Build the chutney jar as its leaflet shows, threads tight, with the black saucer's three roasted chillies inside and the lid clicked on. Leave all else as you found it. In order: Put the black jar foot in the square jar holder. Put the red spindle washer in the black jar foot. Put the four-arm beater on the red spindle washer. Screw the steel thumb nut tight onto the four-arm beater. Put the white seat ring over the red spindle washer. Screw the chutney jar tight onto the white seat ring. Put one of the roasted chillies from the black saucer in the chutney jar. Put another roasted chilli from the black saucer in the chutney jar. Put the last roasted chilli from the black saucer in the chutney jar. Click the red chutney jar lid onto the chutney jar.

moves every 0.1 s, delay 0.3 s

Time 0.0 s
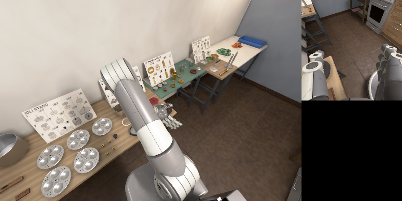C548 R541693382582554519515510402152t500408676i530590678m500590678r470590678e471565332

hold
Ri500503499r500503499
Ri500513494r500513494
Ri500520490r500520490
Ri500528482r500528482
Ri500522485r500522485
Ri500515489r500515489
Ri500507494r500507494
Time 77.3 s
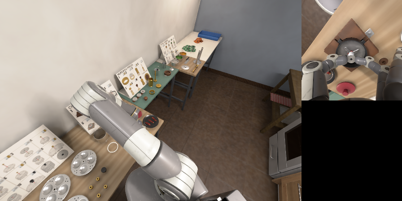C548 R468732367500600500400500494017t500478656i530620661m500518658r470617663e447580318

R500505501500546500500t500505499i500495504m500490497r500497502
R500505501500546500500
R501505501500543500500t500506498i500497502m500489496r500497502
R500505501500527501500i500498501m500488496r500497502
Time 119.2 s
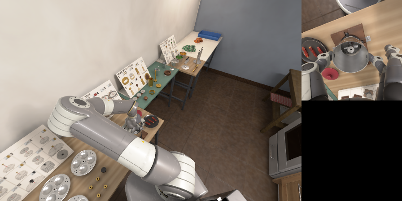C548 R467717366500600500418500443089t500440676i530598675m500552678r470594676e438579301

R499501501500547500500
R500501501500548500500
R500501501500548500500e499503501
R500501501500547500500
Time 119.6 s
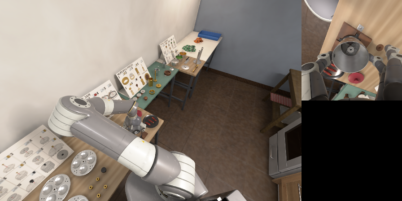C548 R467717366500600500402500521089t500440676i530598675m500552678r470594676e438579301

R500501501500547500500
R501501501500547500500
R501501501499547500500e500503502
R500501501499542500500
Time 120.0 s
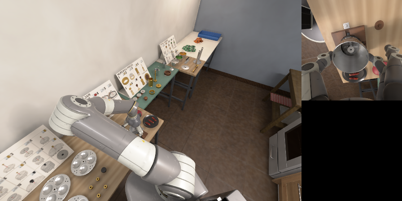C548 R468717367500600501442500581089t500440676i530598675m500552678r470594676e439579302

R499501500500523500500
R499501500500506500500
hold
R499501501
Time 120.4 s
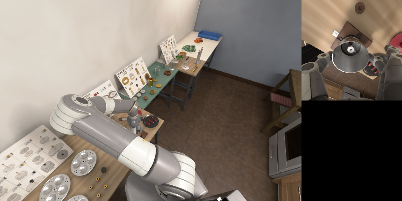C548 R468717367500600500508500600089t500440676i530598675m500553678r470594676e439579302

Rt500511500m500484499
Rt500503500m500496500
Rt500499500m500501500
Rt500498500m500502500
Rt500497500m500503500
Rt500494501i500503498m500507500r500504498
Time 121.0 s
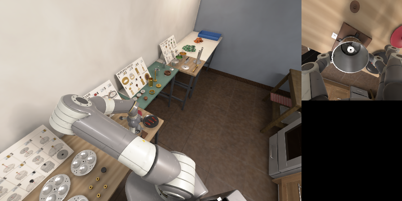C548 R468717367500600500514499599091t500439676i530598675m500553678r470594676e439579302

Rt500489501i500515491m500513500r500515493
Rt500488500i500520487r500522488
Rt500493500i500519487r500520488
Rt500499500i500513490r500515489
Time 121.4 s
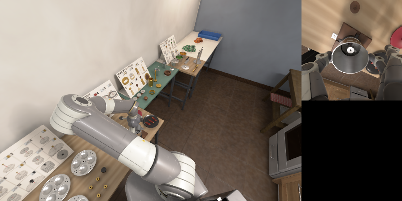C548 R468717367500600500513500599101t500434676i530599675m500558678r470596675e439579302

Rt500503500i500508493r500510492
Rt500505500i500505496
Rr500504497
hold
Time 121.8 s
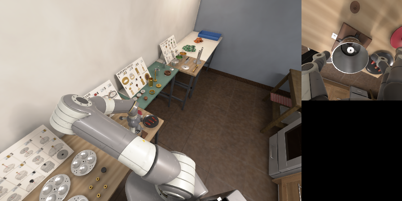C548 R468717367500600500513500599118t500426676i530621660m500567678r470619662e439579302

R500500500500494500500r500501499
R499500500500475500500
R499500500500458500500
R499500500500452500500r500503497e498502498
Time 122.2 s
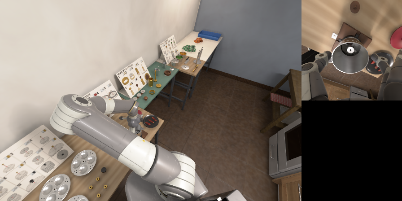C548 R468717367500600500512500599113t500430676i530625657m500567678r470625657e439579302

R499500499500452500500
R498500499500452500500
R499500499500451500500
R500500499500452499500e498502498
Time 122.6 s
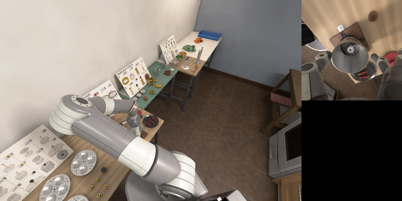C548 R467717367500600500452500588113t500431676i530625657m500567678r470622659e439579302

R500500498500453499500
R499500498500454500500r500503497
R500500498499454500500e499502498
R501500499500454500500
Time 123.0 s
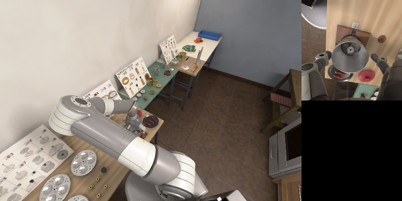C548 R467718366500600500405500532113t500431676i530624657m500567678r470623659e438580301

R500500499500453500500
R500500499500454500500e498502498
R501500499500454500500
R501500499500454500500
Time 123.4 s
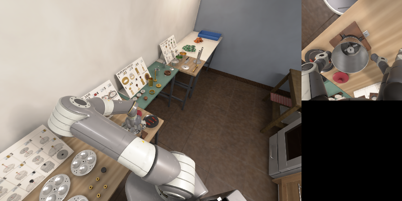C548 R467717366500600500408500461113t500431676i530624657m500567678r470622659e438579301

R502500499500454500500
R502500499500453500500e498503498
R502500500500453500500
R502500500500454500500
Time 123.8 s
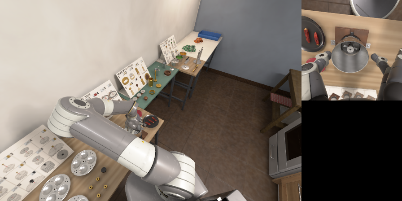C548 R467717365500600500456500410113t500431676i530624657m500567678r470622659e438580300

R502500500500454500500e498502499
R502500500500454500500
R501500500500454500500
R501500501500454500500e498503498
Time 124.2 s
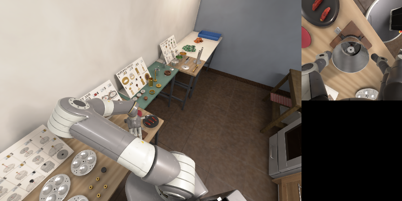C548 R468717365500600500518500402113t500431676i530624657m500567678r470622659e438580300

R501500501500454500500
R501500501500454500500
R501500502500453500500e497504499
R500500502500452500500
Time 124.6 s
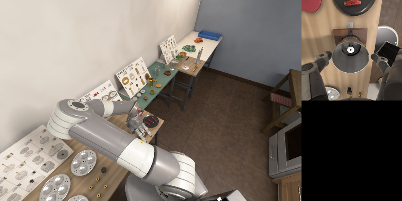C548 R469717365500600500583499445113t500431676i530624657m500567678r470622659e437582300

R499500501500452500500
R499500501500452500500e497506497
R500500501500451500500e491516491
R500500501500451500500e483531484
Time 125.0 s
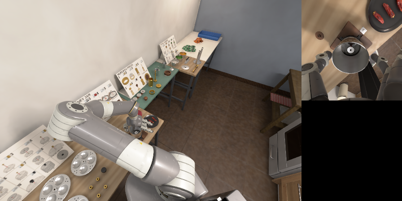C548 R469718366501600500600499505113t500431676i530624657m500567678r470622659e436584299

R499500501500453500500e478546477
R499500501500469500500e484538482
R500500501500488500500
R501500501
